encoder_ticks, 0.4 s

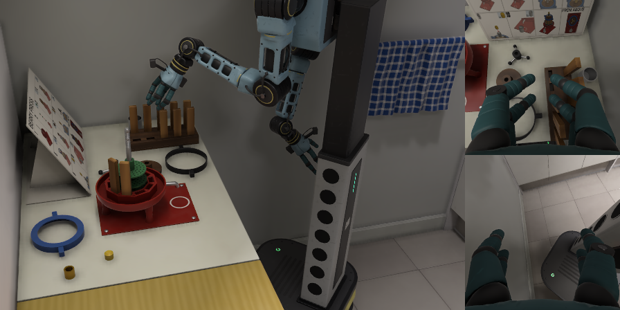R joints 16 -6 -126 22 -103 63 118, 44 -189 699, -51 -47 -72, -56 82 -13, 112, tips 19 -66 131, 19 66 131, -19 66 131, -19 -66 131. L joints -3 -9 -7 108 -34 -80 133, 479 249 1011, 44 37 -82, 65 -76 0, 22, tips 19 19 131, 19 -19 131, -19 -19 131, -19 19 131. Torso joints 920. Base. Camera -548 1636 1857, 40 -76 -52, -88 -48 3
2230,1981,610,2297,880,2761,3396,112,19,-66,131,19,66,131,-19,66,131,-19,-66,131,2011,1945,1972,3278,1665,1140,3557,22,19,19,131,19,-19,131,-19,-19,131,-19,19,131,920,0,0,2048

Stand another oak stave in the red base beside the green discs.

2229,1981,609,2296,880,2760,3396,112,19,-66,131,19,66,131,-19,66,131,-19,-66,131,2066,1945,1891,3175,1617,1103,3710,22,19,19,131,19,-19,131,-19,-19,131,-19,18,131,920,0,0,2048
